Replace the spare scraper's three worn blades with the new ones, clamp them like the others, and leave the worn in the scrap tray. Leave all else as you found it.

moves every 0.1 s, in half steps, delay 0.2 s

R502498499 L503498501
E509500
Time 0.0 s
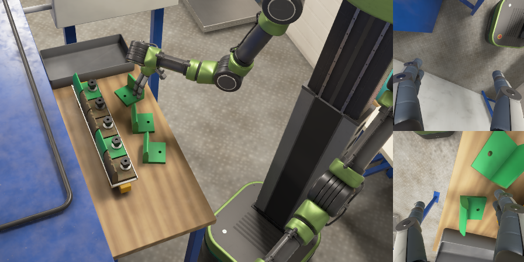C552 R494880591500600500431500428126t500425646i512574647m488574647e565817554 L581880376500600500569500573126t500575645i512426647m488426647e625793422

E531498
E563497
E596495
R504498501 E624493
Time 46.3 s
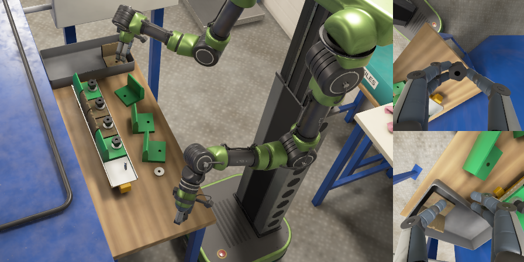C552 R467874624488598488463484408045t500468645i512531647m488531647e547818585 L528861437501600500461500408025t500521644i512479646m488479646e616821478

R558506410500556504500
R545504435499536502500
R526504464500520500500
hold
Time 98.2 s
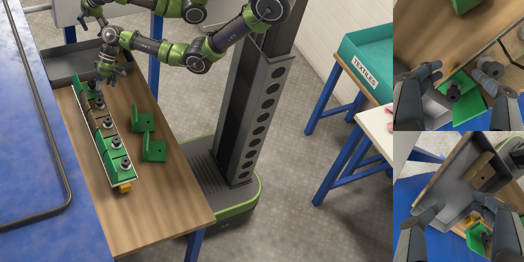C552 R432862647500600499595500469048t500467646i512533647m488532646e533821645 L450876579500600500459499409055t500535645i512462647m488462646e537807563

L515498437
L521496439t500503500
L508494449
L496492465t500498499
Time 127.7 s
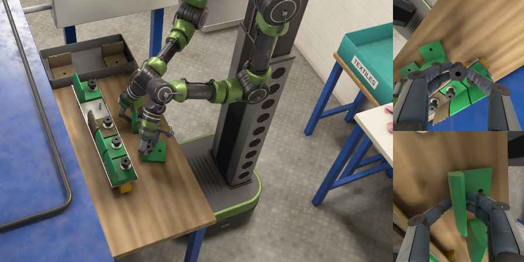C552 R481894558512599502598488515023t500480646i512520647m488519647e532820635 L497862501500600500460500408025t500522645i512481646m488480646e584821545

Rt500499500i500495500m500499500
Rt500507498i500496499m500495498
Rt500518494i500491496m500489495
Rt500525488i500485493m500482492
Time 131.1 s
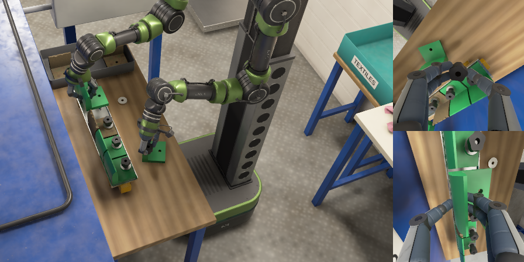C552 R435864557514599508590484541016t500483645i512516646m488516647e507811618 L497862501500600500460500408025t500522645i512481646m488480646e584821545

R504516502
R502508501
hold
hold
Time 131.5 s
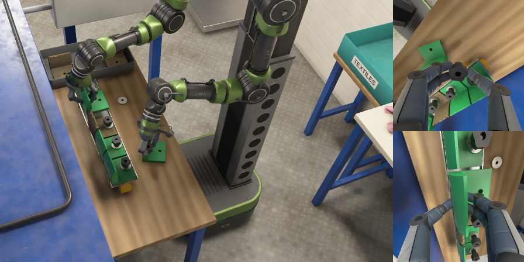C552 R435869558514599508590484541016t500483645i512516646m488516647e508812618 L497862501500600500460500408025t500522645i512481646m488480646e585821545

hold
hold
R501512503
R501526503
R501540503
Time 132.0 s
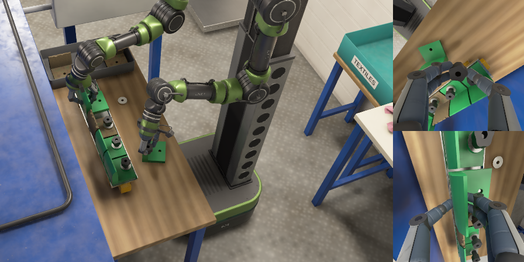C552 R435870557514599508590484541016t500483645i512516646m488516647e508812618 L497862501500600500460500408025t500522645i512481646m488480646e584821545

R502542501
R504536502
R504528502
hold
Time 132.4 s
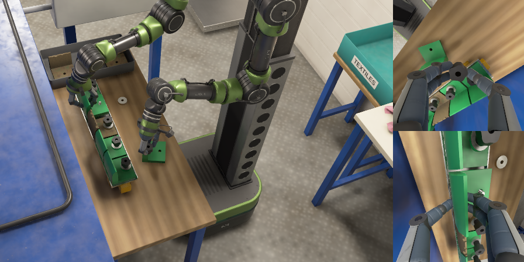C552 R435876558514599508590484541016t500483645i512516646m488516647e507811618 L497862501500600500460500408025t500522645i512481646m488480646e584821545

R502506501
hold
hold
Rt500521491i500480491m500479490
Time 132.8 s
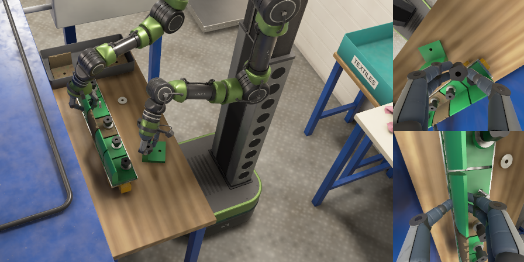C552 R435880558514599508590484541016t500483645i512516646m488516647e507811618 L497862501500600500460500408025t500522645i512481646m488480646e584821545

hold
R501500503t500511496i500490496m500489496
Rt500501500i500500501m500500501 Lt500477491i500518493m500518493
Rt500499500i500501500m500501500
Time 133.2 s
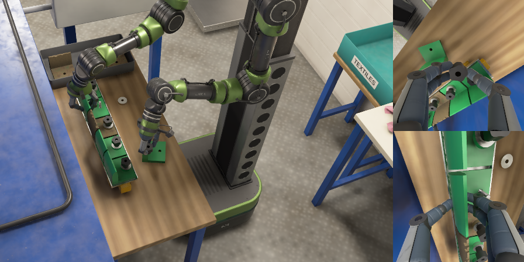C552 R435880557514599508590484541016t500483645i512516646m488516647e507811618 L497862501500600500460500408025t500522645i512481646m488480646e584821545

Rt500497500i500502500m500502500
Rt500496499i500503499m500503499
Rt500492500i500508499m500509499
R502498501t500487501i500513500m500514500
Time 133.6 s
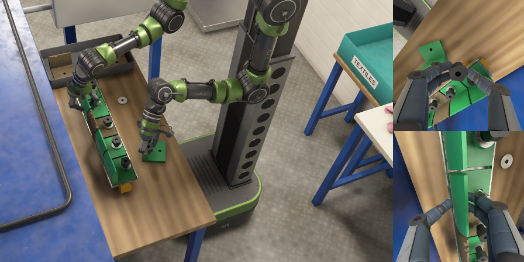C552 R435880558514599508590484541021t500480645i512519647m488519647e507811618 L497862501500600500460500408025t500522645i512481646m488480646e584821545

Rm500511500
Ri500506500
hold
hold
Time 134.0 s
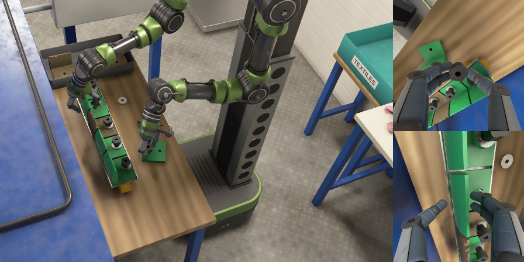C552 R435880558514599508590484541045t500468646i512531647m488531647e507811618 L497862501500600500460500408025t500522645i512481646m488480646e584821545

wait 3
R502486501
R502468501
R502442501
R502418501
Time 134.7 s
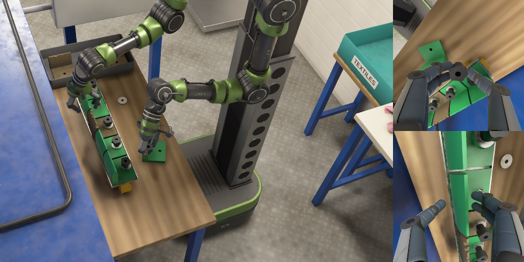C552 R435879557514599508590484541048t500467646i512532647m488532647e507811618 L497862501500600500460500408025t500522645i512481646m488480646e584821545

R515412515499510502500
R536422538498526504500
R560454562498544505500
R576492580499560508500
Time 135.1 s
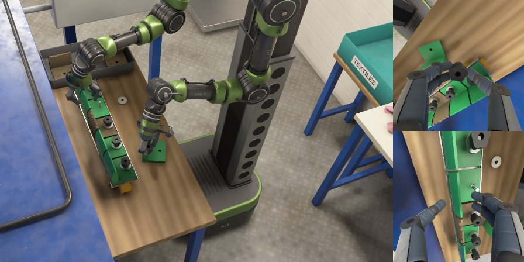C552 R436867558513599507591485539048t500467646i512532647m488532647e508812619 L497862501500600500460500408025t500522645i512481646m488480646e584821545

R584526586498570510500
R583548585500574511500
R580560582500576511500
R577568578502574510500
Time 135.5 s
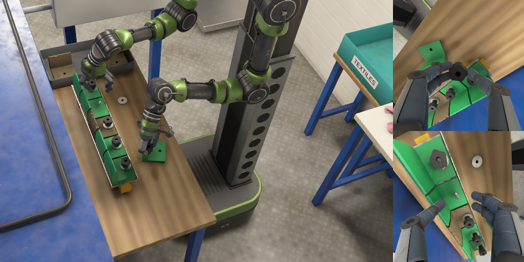C552 R448865571510599501599490506048t500467646i512532647m488532647e520818628 L497862501500600500460500408025t500522645i512481646m488480646e584821545

R574576575502572510500
R569582570503564508500
R557580558503550508500
R538572539502534505500
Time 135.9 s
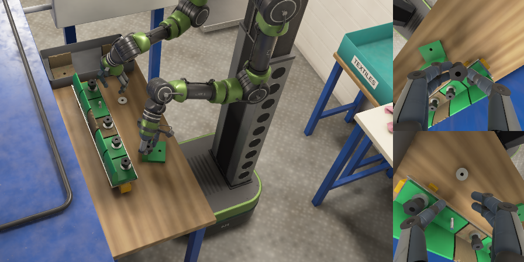C552 R460877583504600499594496465048t500467646i512532647m488532647e532820640 L497862501500600500460500408025t500522645i512481646m488480646e584821545

R520554520
hold
R503512503
hold
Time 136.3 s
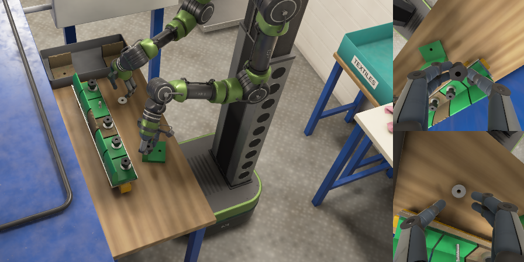C552 R466888589501600499585499448048t500467646i512532646m488532647e537821645 L497861501500600500460500408025t500522645i512481646m488480646e584821545

hold
hold
R504514500
R504532500500502500500
R504554500
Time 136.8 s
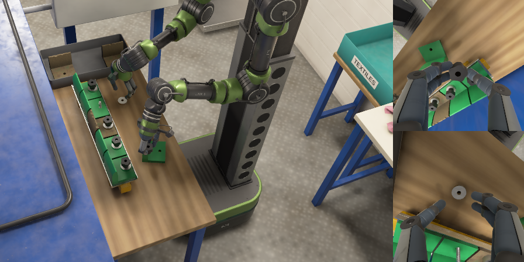C552 R466889590501600499585499447048t500467646i512532646m488532647e537821645 L497862501500600500460500408025t500522645i512481646m488480646e584821545

R503564499
R503558499
R503544499500500500500
R502526501
